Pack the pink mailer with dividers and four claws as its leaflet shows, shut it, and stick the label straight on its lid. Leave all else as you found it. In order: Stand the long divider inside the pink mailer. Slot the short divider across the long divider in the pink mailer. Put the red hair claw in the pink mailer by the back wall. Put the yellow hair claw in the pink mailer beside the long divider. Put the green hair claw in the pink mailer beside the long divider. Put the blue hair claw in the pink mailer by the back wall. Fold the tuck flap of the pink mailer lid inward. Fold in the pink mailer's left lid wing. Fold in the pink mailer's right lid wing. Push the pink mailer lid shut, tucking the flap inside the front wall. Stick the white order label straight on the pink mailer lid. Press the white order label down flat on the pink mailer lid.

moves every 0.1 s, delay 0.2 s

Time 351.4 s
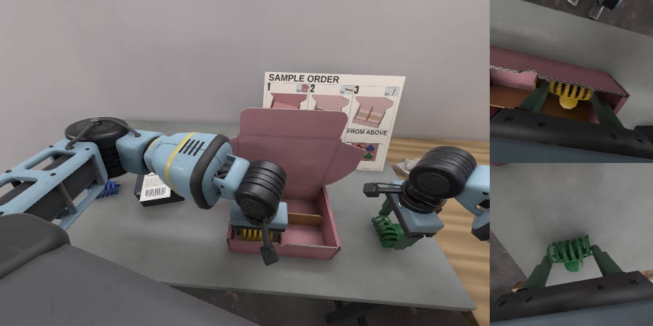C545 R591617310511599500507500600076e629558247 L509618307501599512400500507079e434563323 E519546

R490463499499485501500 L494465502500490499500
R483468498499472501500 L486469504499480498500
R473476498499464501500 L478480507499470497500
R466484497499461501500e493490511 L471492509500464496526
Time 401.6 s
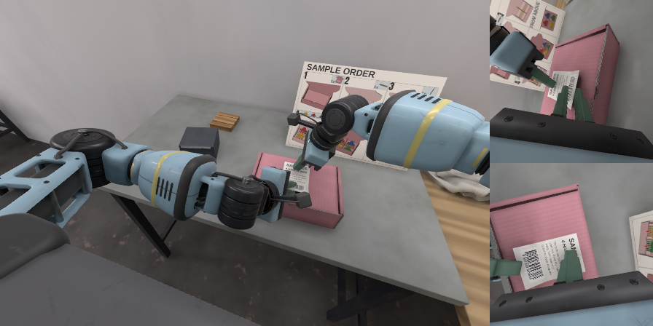C545 R538609353475595519528488595000e594541279 L532605331560556557484578439013e425568321 E519546

L470481497487492507500e487475503
R501502501 L461476499483489510500e483466503
R501495500 L456475503482488511500e478466500
R500488497 L454478507482488510540e473471496
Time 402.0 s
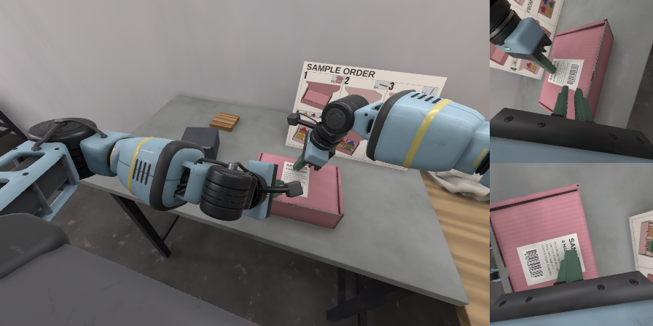C545 R538609353475595519528488595000e594541279 L521599328550568553485567427013e420562321 E519546

R496488487 L452483511483490509540
R494495477 L452487515485491508540
R494502479e510492494 L452490518487491508540
R496508486 L452491520488492508539
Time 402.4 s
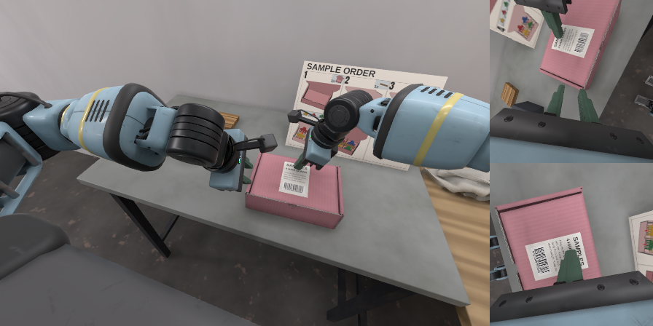C545 R537605349475595519528488595000e595538278 L500590331532586539490544411034e408549319 E519546

R498511494 L453491520488492507500
R500511499 L454492519487492507500
R500507500 L459493517489493507500e484491490
R500502499 L467494513491494505500
